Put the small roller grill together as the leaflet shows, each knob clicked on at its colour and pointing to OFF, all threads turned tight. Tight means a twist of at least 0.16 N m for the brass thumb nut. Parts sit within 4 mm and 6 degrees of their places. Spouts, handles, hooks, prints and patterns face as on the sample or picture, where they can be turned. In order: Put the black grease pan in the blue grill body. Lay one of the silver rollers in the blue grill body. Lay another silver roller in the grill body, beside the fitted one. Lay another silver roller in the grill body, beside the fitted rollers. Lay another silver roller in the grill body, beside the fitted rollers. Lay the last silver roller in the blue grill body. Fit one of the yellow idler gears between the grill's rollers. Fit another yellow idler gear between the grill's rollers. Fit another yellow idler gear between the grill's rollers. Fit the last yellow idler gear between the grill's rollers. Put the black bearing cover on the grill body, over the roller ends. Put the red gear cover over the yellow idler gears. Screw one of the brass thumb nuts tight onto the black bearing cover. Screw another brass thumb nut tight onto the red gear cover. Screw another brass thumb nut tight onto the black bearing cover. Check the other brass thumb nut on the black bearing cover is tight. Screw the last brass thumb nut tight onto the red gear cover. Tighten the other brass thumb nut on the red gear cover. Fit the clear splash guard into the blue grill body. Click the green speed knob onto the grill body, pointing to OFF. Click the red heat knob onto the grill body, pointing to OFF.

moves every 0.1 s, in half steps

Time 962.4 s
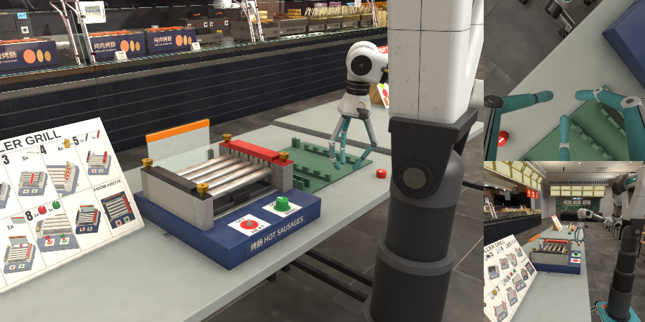C522 R570613522494600504412493547039t500474699i522513699m478513699e651560473

R622518614497492492500
R622522614497494492500
R620526613497494494500
R615534607499494496500
R604540595499494496500
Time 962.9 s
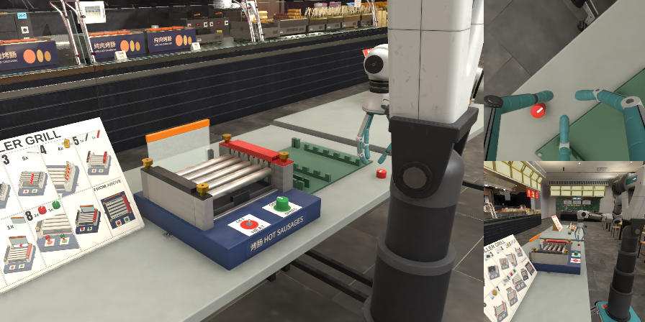C522 R594618544498600500409498542039t500474699i522513699m478513699e659551477

R577544569501496496500
R550542545
R525532522
hold
hold
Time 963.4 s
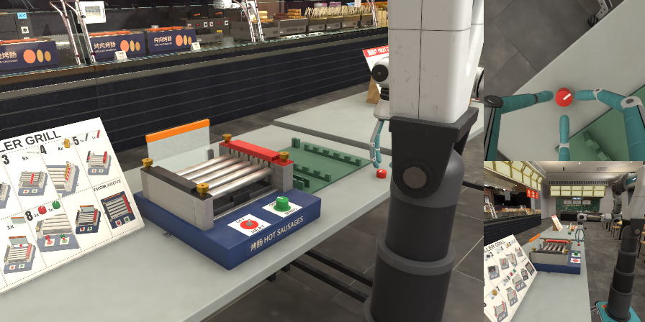C522 R605626553499600500409500541039t500474699i522513699m478513699e660549479

hold
hold
R498514498
R498530500
R498540500
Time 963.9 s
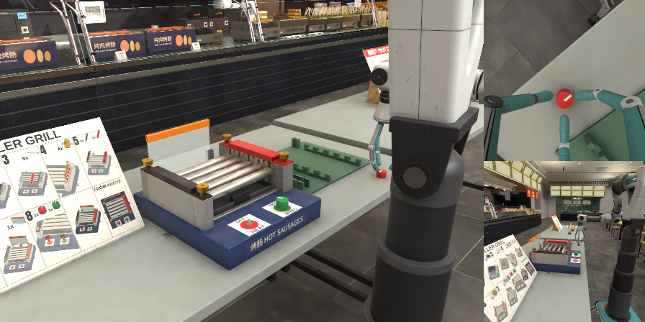C522 R605629554500600500409500541039t500474699i522513699m478513699e659550479

R498538500
R500526498
hold
hold
hold
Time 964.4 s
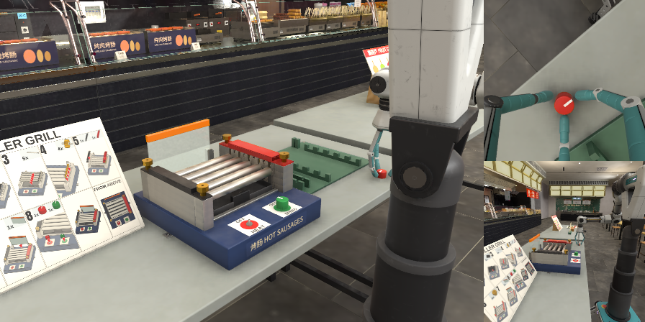C522 R605633554500600500409500541039t500474699i522513699m478513699e658551479

hold
Rt500502500i498499500m502499500
Rt500507500i496498500m504498500
Rt500504500
Rt500504500i496498500m504498500
Rt500504500i496498500m504498500
Rm504498500
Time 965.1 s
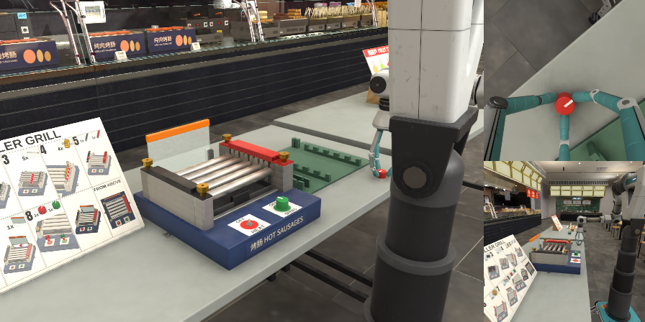C522 R605633554500600500409500541028t500481699i518510700m482511700e658551478

Rt500503499i495497498m505497498
Rt500507497i488493495m512493495
Rt500512495i483490493m517490493
Rt500512496i484491494m516491494
hold
hold
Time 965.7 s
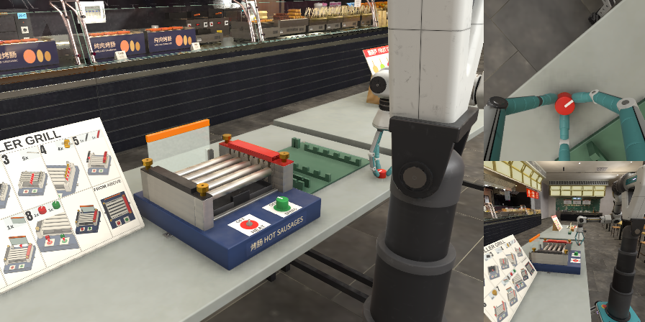C522 R605633554500600500409500541025t500482698i517510699m484510699e658551478

R498478498
R496458497500502500500
R481430489500506500500
R461414476500514500500
R429404458500522500500
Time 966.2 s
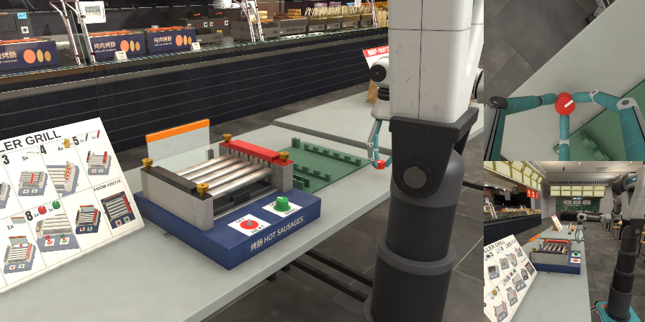C522 R602623552500600501411499545025t500482698i517510699m484510699e659550479

R401404442500530500500e476506525
R383408429498536500500e489478551
R373416422498540500500e497446578
R373424414498542500500e495428594
R371430408498546500500e482426601
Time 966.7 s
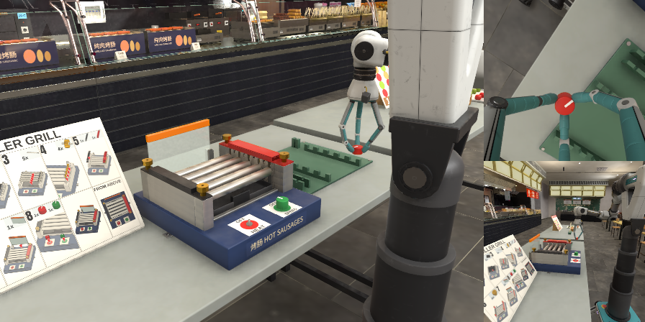C522 R579607539500600501424500565025t500482698i517510699m484510699e657545489

R370434401498548500500e462442598
R371436399498550502500e446448598
R373440396498552502500e430452599
R376442392498554502500e415468591
R378444388498554502500e398484581
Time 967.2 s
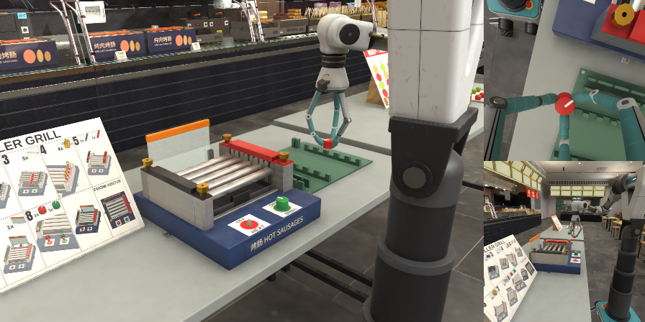C522 R554596519501600501450500587025t500482698i517510699m484510699e645535509

R380444387500554502500e382500568
R383448383500554502500e368506561
R385452379500556502500e358508551
R388458376498556500500e348502546
R388464372498554500500e341494541
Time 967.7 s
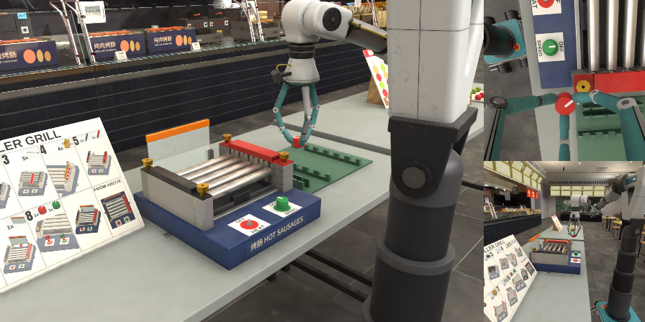C522 R531587497500600500484500599025t500482698i517510699m484510699e618538520

R391476368500552500500e336486534
R396488364500550500500e335476526
R400506363500548500500e339472514
R406528364500546502500e350494489
R416560373500544502500e378528463
